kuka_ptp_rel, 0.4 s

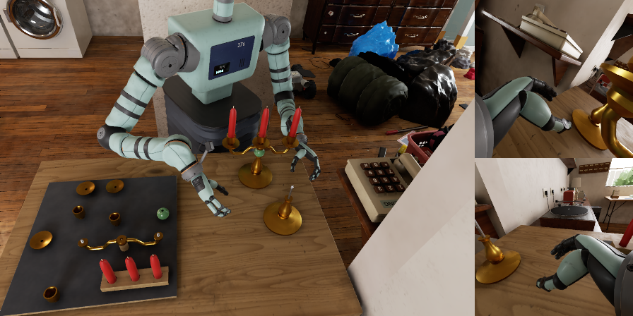R joints 4 45 0 125 51 -66 97, 477 -289 82, 40 61 -68, 84 -55 0, 52, tips 12 7 104, 17 72 106, 3 71 106. L joints 18 12 -32 108 -1 -44 120, 515 -3 67, 45 -84 -30, -88 -47 0, 52, tips 13 -7 105, 18 -72 105, 4 -72 105. Torso joints 257. Base. Camera 884 -623 790, -53 47 -71, 61 79 7

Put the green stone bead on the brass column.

R: PTP_REL {A1 -17.13, A2 1.09, A3 13.72, A4 6.56, A5 -0.27, A6 2.36, A7 2.39}
R: GRIP(52.5)
L: PTP_REL {A1 0.06, A2 0.02, A3 0.02, A4 -0.10, A5 0.04, A6 0.05, A7 0.00}
